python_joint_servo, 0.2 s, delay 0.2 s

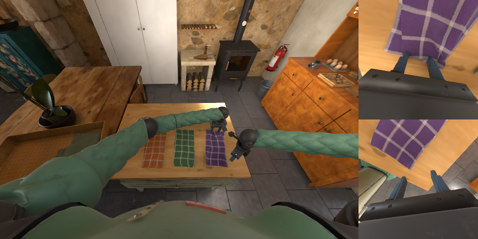R joints 64 73 -105 133 55 -68 24, 447 -344 887, 0 0 -100, 70 -71 0, 62. L joints 54 -4 -85 68 53 -83 -108, 697 -294 794, 0 0 -100, 0 100 0, 48. Torso joints 854. Base. Head 0 50. Camera 139 -8 1608, 64 0 -77, 0 -100 0
right.servo_j([1.118, 1.268, -1.832, 2.315, 0.956, -1.186, 0.412])
right.gripper.move(0.062)
left.servo_j([0.940, -0.065, -1.475, 1.180, 0.928, -1.444, -1.892])
left.gripper.move(0.048)
torso.move(0.854)
base.move(0.000, 0.000, 0.000)
head.move(-0.002, 0.872)

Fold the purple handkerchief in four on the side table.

right.servo_j([1.118, 1.268, -1.832, 2.315, 0.957, -1.186, 0.410])
left.servo_j([0.939, -0.077, -1.476, 1.163, 0.928, -1.441, -1.896])
left.gripper.move(0.060)
